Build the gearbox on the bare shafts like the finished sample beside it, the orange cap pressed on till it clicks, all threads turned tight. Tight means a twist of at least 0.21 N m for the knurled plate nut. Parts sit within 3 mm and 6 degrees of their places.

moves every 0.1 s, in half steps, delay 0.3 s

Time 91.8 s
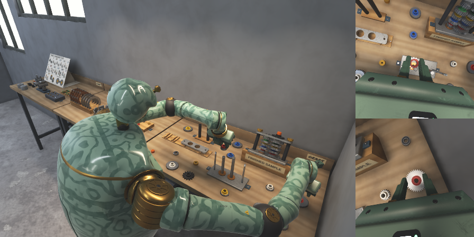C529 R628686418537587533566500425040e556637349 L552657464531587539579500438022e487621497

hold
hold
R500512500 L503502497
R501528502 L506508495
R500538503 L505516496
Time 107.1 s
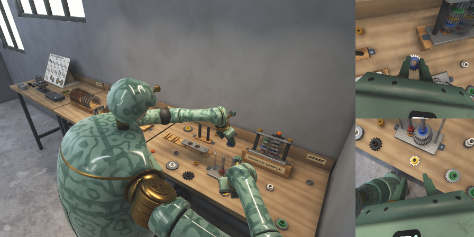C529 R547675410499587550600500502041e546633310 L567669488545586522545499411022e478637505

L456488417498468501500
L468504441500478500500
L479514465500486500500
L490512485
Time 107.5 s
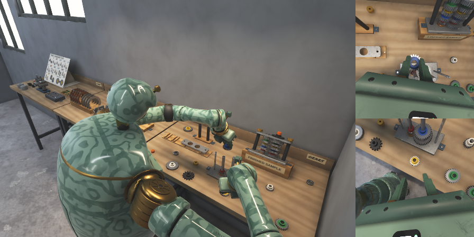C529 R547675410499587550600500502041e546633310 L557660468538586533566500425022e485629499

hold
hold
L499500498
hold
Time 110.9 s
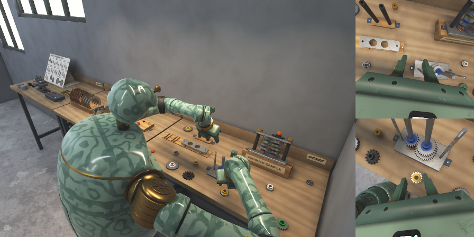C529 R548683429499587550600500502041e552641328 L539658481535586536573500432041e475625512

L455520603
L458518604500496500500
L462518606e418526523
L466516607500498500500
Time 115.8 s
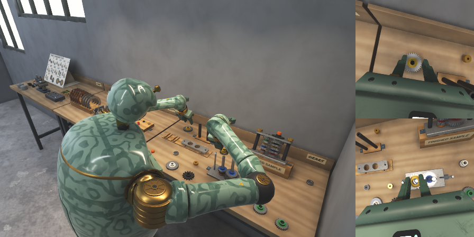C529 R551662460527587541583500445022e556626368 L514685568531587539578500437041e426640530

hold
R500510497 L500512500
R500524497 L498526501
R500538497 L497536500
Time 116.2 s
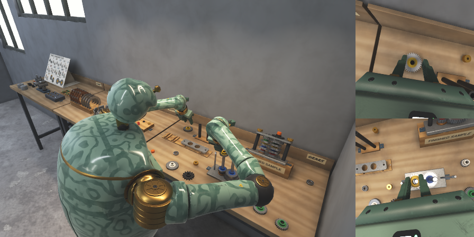C529 R551664460528587541583500445022e555628368 L514685568531587539578500437041e426640530

R500546500 L496536501
R500558500 L497530500
R500562500 L497520500500500500460
R500554500 L500510500
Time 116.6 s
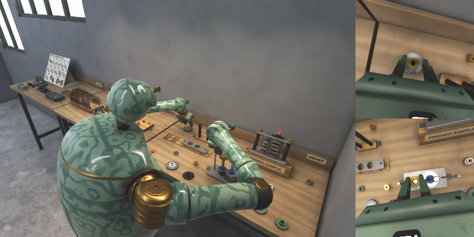C529 R551670459528587541583500445022e555631368 L514690568531587539578500437041e426642530

R500536500500500500510
R500516500
R499506498
hold
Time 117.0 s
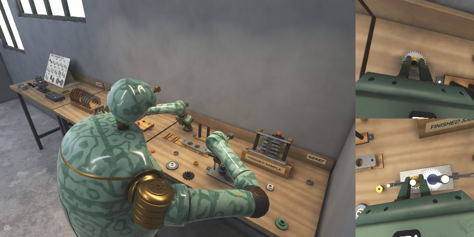C529 R551681460528587541583500445022e554639367 L514694569531587539578500437022e426644529

hold
hold
R493486488 L499480498
R484470474 L500458497
R481448461502502499500 L504428492
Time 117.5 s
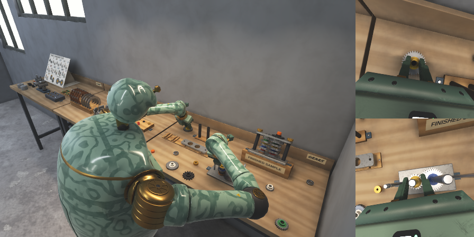C529 R551683460528587541583500445032e553640366 L514694569531587539578500437022e426644529

R488436450500506500509 L506408482
R513450430500514500500 L515402465
R541474410500522500500 L524406447
R559492401500526500500 L532422428
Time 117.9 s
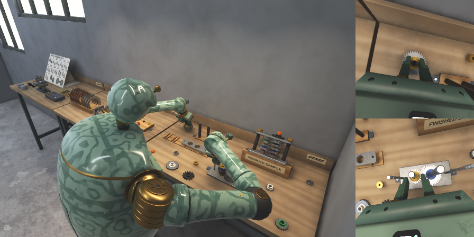C529 R549677455528586542583500444032e555636363 L514686568531587539578500437022e426641530

R563498400498528501500 L539436414
R568500406498528501500 L541454405
R574500414500528500500 L543468401
R583500422500528500500 L543478398
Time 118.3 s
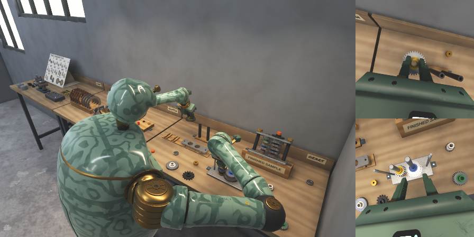C529 R555670438534586538575500433041e557631348 L518668558531587539578500437022e430635531

R589498428500526500500 L544484395
R595498436500526500500 L544488395
R598500443500526500500 L543488398
R595506452499524498500 L542486399499502498500
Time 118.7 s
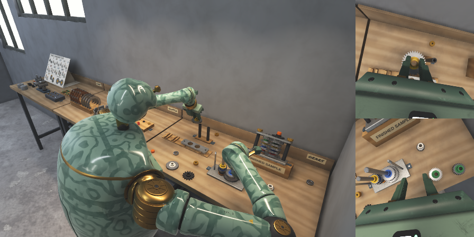C529 R571671420540587530560500420041e555629331 L527661537531587539578500437022e441634529

R583512456499522498500 L542486399
R559520468500516500500 L542486396
R533522481500510500500 L542488396
R513516494 L542488399
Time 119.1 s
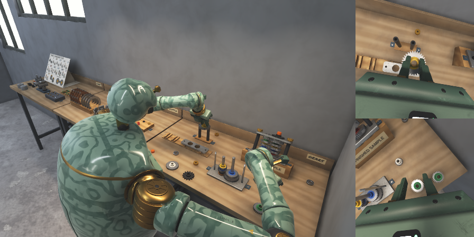C529 R589671408544587523546501411041e553629324 L535659518531587539578500437022e456631524

L540486400
L540486398500502500500
L540486398
L543488398
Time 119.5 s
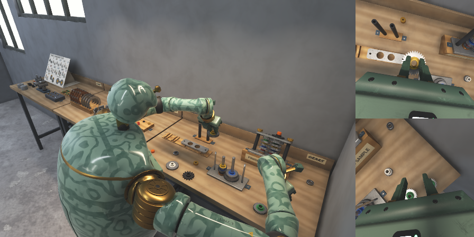C529 R600675402546587518536500407041e553630323 L545656494532587539577500437022e471626515

L542492399
L540496403e550496418
L536502411
L525510436
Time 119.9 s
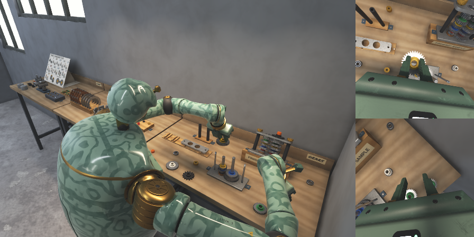C529 R600675403546587518536500407041e553630323 L554654472531587539577501436022e485621500

L514514463
R497498500 L503512485
hold
hold
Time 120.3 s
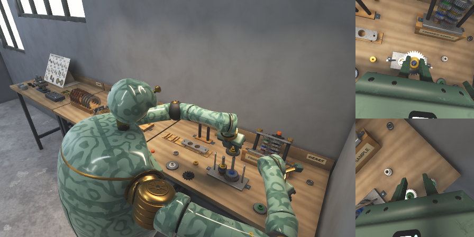C529 R600676403546587518536500407041e553630324 L561655454531587539577501436022e494620484

L500498500
hold
hold
hold
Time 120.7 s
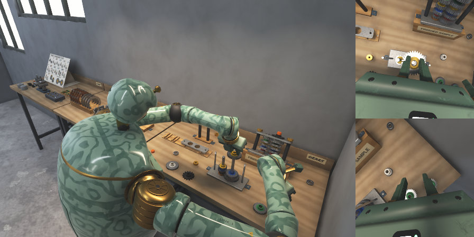C529 R600675403546587518536500407041e553630323 L562657452532587538577500436022e495621482

hold
R498498501
L497496500
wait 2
L498498501
hold
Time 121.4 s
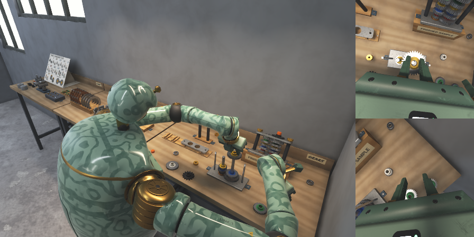C529 R600675403546587518536500407041e553630324 L562657452532587538577500436022e495621482

L497504500
R497498500 L499514498500498500500
L499524498
L499532498
L497544500
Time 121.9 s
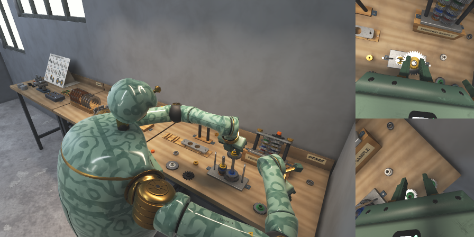C529 R600675403546587518536500407041e553630324 L562657452532587538577500436022e494622482

L497558500
L497566500
L497566500
L497554500
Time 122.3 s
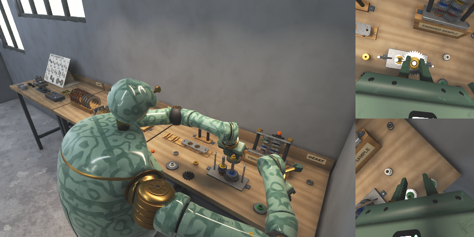C529 R600675403546587518536500407041e553630323 L562664452531587538577500437022e494626482

L497536500
L497520500500500500510
L497508500500500500509
hold
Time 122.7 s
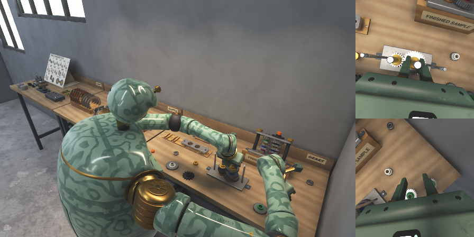C529 R600675403546587518536500407041e553630323 L562677452531587538577500437022e493635482

hold
hold
hold
L491486489
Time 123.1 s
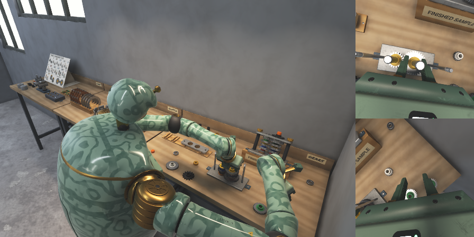C529 R600675403546587518536500407041e553630324 L562681452532587538577500437031e493636482

R497498500 L482470478
R487502503 L476446470
R472508507 L474426472500498500500
R453516512 L474412487500494500500
R440524515 L474412509498486501510
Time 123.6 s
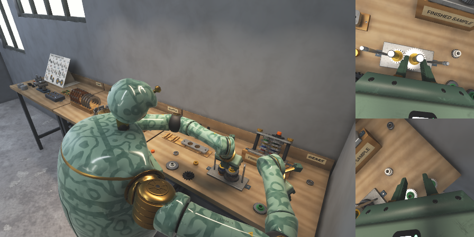C529 R599675403546587518536500407041e553630323 L559677449532587538577500437031e493635481

R439530516 L461438529497476503500
R446534516 L446468541498468504500
R463532512 L440492546498464504500
R481524505 L440502546495462504500
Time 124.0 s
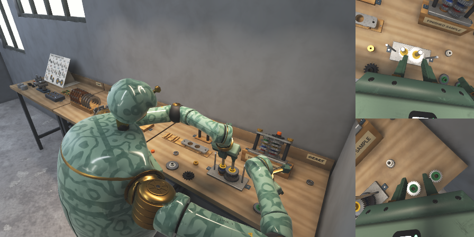C529 R591679405546587518536500407041e553632324 L555662447530587540580499440036e494622483

R491516502 L437508546495462504500e474472541
R497504500 L437512546495462504500
L437514546494462502500
L438514545496462501500
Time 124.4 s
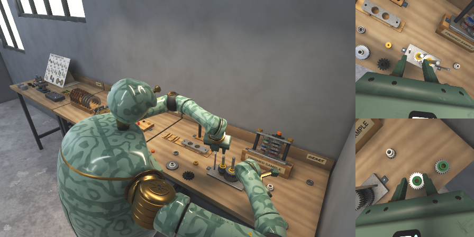C529 R583686407546587518536500407041e552635325 L542659457517588543593499464041e490611491

L439514542497462503500
L439514542497462503500
L437514543496462501500
L437514543494462499500e458496544
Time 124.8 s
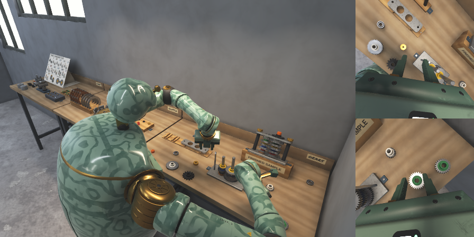C529 R583686408546587518536500407041e552635325 L529662467505590544599499490041e484606500

L439514542494464499500e457500542
L439514542496464501500e454500542
L440512541496462501500
L442512539496462501500
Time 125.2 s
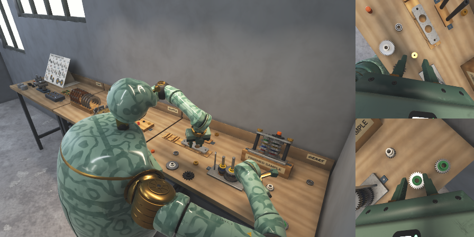C529 R583686408546587518536500407041e552635325 L516665476494592540599499517041e476603509

L440514541497464500500
L440518541496464498500
L443522538496466498500
L449526536497468500500
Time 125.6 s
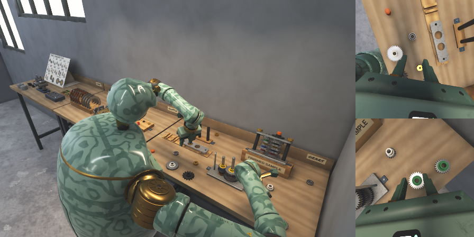C529 R583686407546587518536500407041e552635325 L504668485484593534590500543041e466603518

L463528525499478498500
L479526515500486500500
L491516505
hold
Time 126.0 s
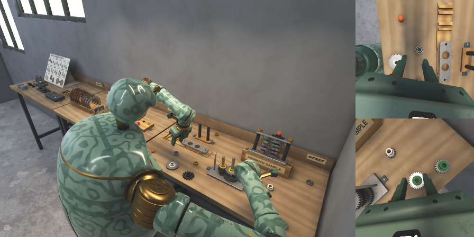C529 R583686408546587518536500407041e552635325 L493673493478594527578500563041e454605525

L499500498
hold
R500502500
R500514500
R500528500
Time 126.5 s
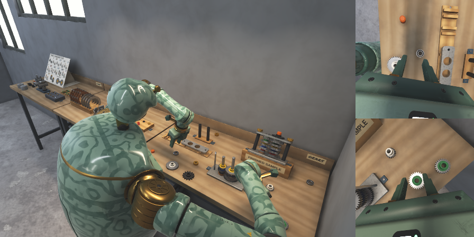C529 R583686407546587518536500407041e552635325 L491676494477594526575500566041e451608527

R500538497
R500540497
R500532500
R500520500
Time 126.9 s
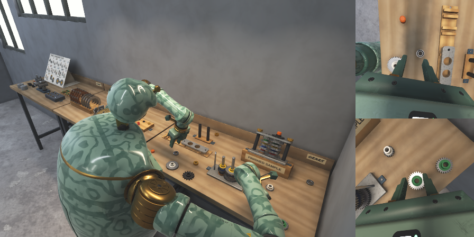C529 R583690408546587518536500407041e552637325 L491676494477594526575500566041e451608527

R499510498
hold
hold
R500498500500500500460
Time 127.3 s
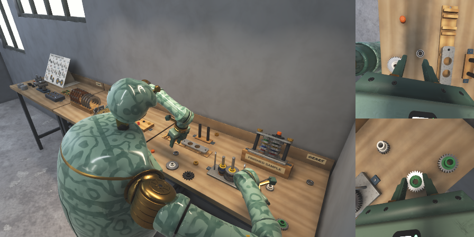C529 R583696407546587518536500407041e551640326 L491676494477594526575500566041e451608527

hold
hold
hold
R498496501
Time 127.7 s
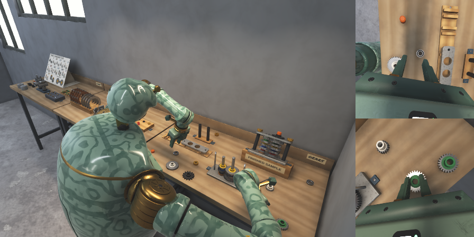C529 R583696407546587518536500407023e551640326 L491676494477594526575500566041e451608527

R497482500
R498460501
R498434504502498499500
R493412511500496500500
R486402521500494500500
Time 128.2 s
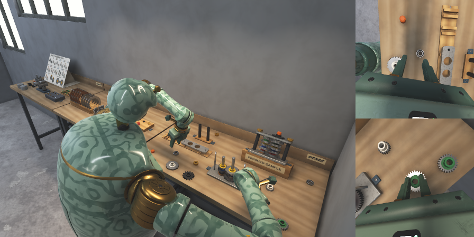C529 R583695407546587518536500407022e551640326 L491676494477594526575500566041e451608527

R481404536499490498500
R472412554499486498500
R465424567500480500500
R459440580500478500500
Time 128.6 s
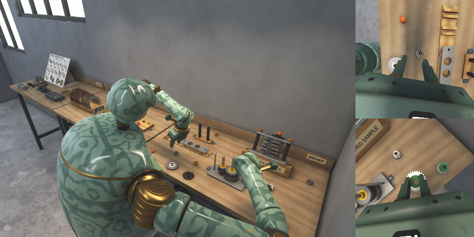C529 R581676411546587520540500408022e553633327 L491676494477594526575500566041e451607527

R455452588500476500500
R452462593500474500500
R450472594502472499500
R452480590502474499500
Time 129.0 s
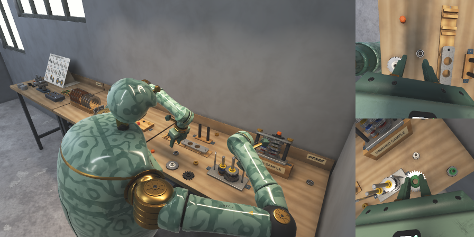C529 R575663423543587525550500414022e557626338 L491676494477594526575500566041e451608527

R456488582503476500500
R469502556501484502500
R482512532500490500500
R493510513
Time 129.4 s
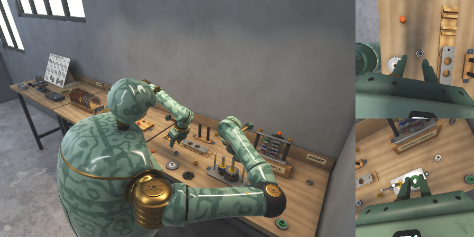C529 R564657446537587533568499426022e558623356 L491676494477594526575500566041e451608527

R497504503
hold
hold
R499498498
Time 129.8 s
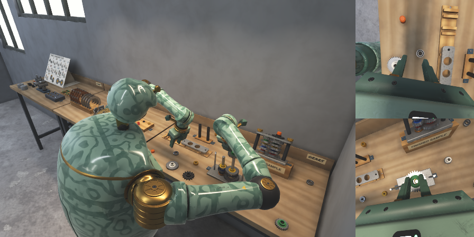C529 R561658452535587536572500431022e557624363 L491676494477594526575500566041e451608527

hold
R499504498
R500516497
R502530496
R500540497
R499552498
